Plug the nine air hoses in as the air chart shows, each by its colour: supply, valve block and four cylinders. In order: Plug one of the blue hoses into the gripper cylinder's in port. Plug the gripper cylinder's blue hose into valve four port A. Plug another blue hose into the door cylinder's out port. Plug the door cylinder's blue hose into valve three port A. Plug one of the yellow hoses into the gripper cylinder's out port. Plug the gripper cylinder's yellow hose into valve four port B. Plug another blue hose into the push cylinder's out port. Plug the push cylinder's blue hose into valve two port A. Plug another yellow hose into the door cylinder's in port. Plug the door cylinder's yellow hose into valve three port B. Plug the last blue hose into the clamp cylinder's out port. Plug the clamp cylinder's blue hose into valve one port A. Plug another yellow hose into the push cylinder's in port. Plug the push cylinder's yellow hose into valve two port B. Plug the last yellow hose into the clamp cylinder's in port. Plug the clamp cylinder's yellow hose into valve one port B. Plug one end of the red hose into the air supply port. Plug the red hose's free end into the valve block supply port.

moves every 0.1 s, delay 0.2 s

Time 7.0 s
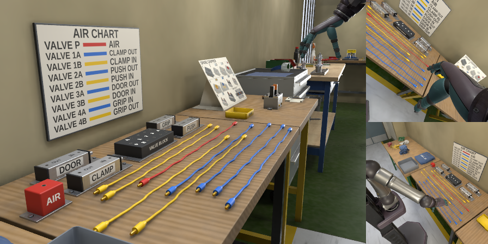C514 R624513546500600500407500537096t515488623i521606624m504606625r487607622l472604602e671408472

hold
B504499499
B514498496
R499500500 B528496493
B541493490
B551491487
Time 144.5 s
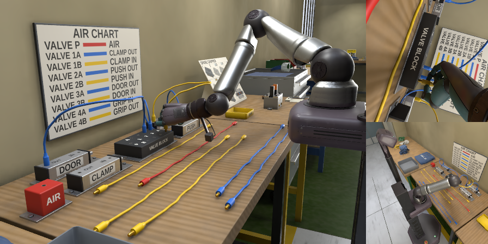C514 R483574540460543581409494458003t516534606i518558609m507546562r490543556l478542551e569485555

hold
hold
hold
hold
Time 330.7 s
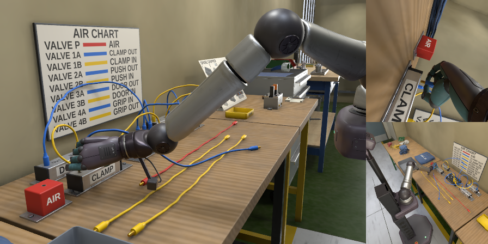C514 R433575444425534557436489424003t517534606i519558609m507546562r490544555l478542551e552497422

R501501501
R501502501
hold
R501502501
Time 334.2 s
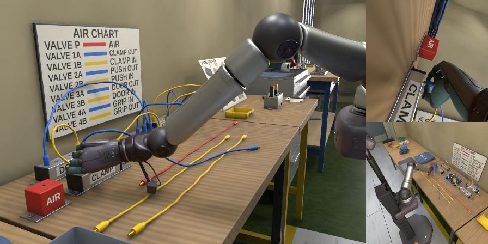C514 R433577444425534557437489423001t516535605i518558608m507545563r490544555l478542551e551499422

Rt501506498i501493497
Rt500499500i500501500
R501499501t500497500i499502500
Rt501495499i500504499
Rt501493501i499507499m500499504r500498504l501498502
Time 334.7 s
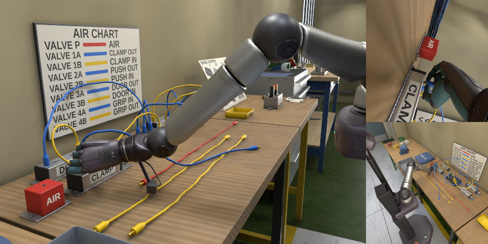C514 R433577444425534557437489423004t515533606i518559609m507545563r490544555l478542551e551499422

Rt502494501m500498507l500499503
Rt502499501i500503500m500498507r500498507l501498506
Rt501502500m500500506r500500504l500500504
Ri500499500m500501504r500500504l500500502
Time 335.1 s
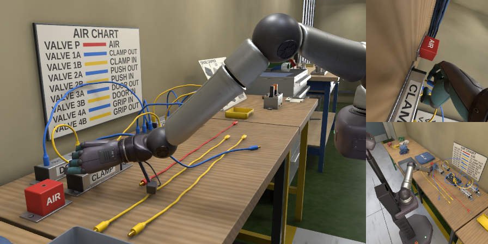C514 R433577444425534557437489423013t516527606i517565608m507543567r490542558l478540553e551499422

Rm500501503l500500502
R501496501501499497500r500500502
R501494502502498493500r500500502
R501491502502497490500r500499501l500500501
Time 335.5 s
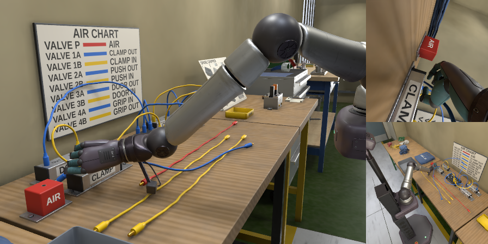C514 R433577444425534557437489423011t517528606i517565608m507543573r490541564l478540557e551499422

R501491501502497489500r500499501
R501492500
R501495501501499496500l501499501
hold
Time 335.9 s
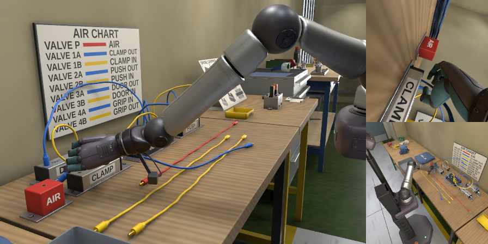C514 R432575444427540556438497421011t517529606i517565608m507543574r490541565l478540559e551493426

hold
hold
hold
hold
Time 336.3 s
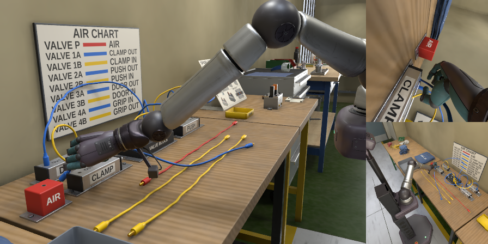C514 R432574444428542556439500421011t517529606i517565608m507543574r490540566l479539560e551492427

hold
hold
hold
hold
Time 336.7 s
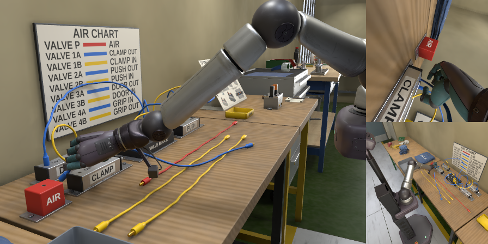C514 R432574444428542556439500421011t517529606i517565608m507543574r490540566l479539560e551492427

hold
hold
hold
Rt500505500i501495500
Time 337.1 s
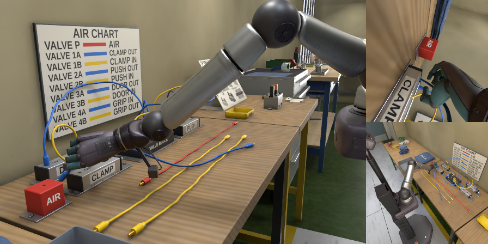C514 R432574444428542556439500421011t517529606i517565608m507543574r490540566l479539560e551492427

R501500501
Ri500495500
Ri500495500
Rt500501500i500495500
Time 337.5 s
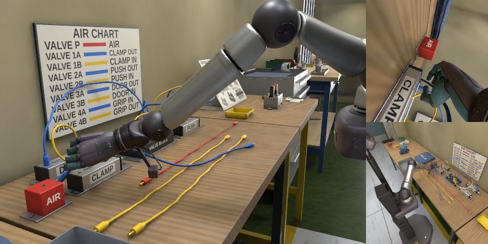C514 R432574444428542556439500421006t517532606i518562608m507543574r490540566l479539560e551492427

Rt500502500i501495500
Rt500503500i501494500
Rt500503500i501495499
Rt500503500i501494499
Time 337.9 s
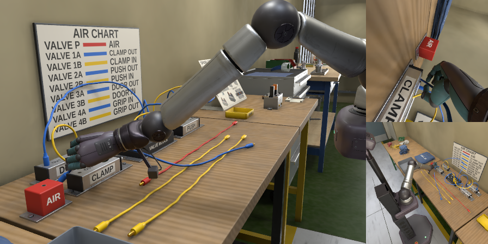C514 R432575445428542556439500421000t517534607i518556608m507543574r490540566l479539560e551492427

Rt500504500i501494498
hold
Rt500503499i500499498
Rt501508495i501492494m500500499r500500499l500500499
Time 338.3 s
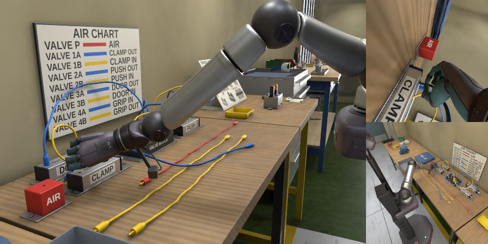C514 R432575445428542556439500421000t517536607i519552609m507543574r490540566l479539560e551492427

Rt502514491i502486489m500500497r500500497l500500497
Rt503518489i503483487l501500497
Rm500500497r500500497
Rm500500497r500500497l501501497
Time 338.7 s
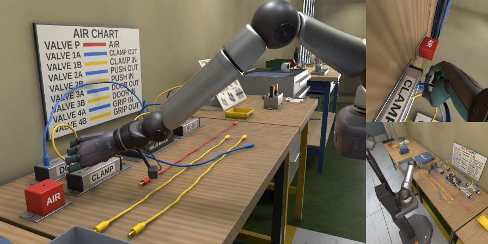C514 R432575445428542556439500421000t517538607i521550608m507544573r490540565l479539558e551492427

Rt504518488m500500497
Ri504483487m500500497r500500497l500500498
Rm500500497r500500497l500500498
Rm500500497l500500498
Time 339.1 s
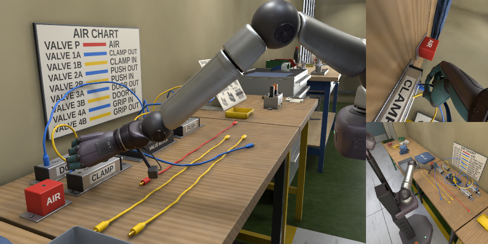C514 R432575445428542556439500421000t516538607i519550608m507544570r491540561l479540555e551492427

Rm500500497r499501498l500501498
Rm500500497
Rt504516489i504486488m500500499
Rt503507494i501497494m500500502r500500503l500500503
Rt502496499i499510498m500497505r500499504l500499504
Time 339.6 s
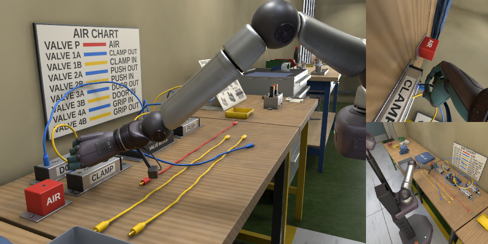C514 R432575445428542556439500421000t516538607i519550609m507545566r490541557l479540552e551492427

Rt502491500i499514500m500499505r500499507l500499507
Rt501489502i498514501
Rt500491501i499507501m499500503r500501503
Rt500495500m499500504r500500502
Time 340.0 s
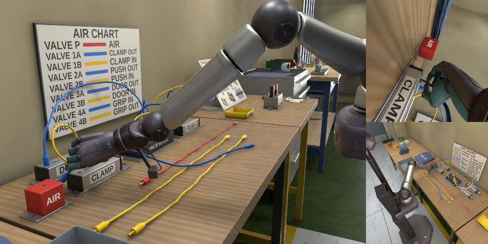C514 R432575445428542556439500421001t518535606i519559607m507543570r490540562l478539556e551492427

Ri500499500r500500501
Rr500500501
Rt499500500
R499499501t499501500
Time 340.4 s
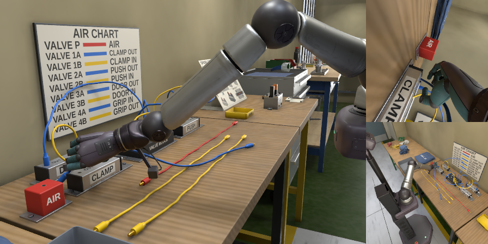C514 R432575445428542556439500421014t518526606i518566608m506543574r490540566l478539559e551492427

R496500503t499502500
R492501506
R489502509t500502500
R488502509
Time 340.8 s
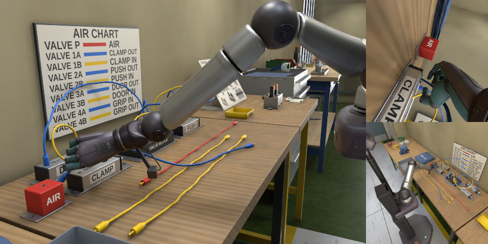C514 R432575445428542556439500421013t517527606i518565608m506543574r490540566l478539560e551492428

R490501506
R494500504
hold
hold
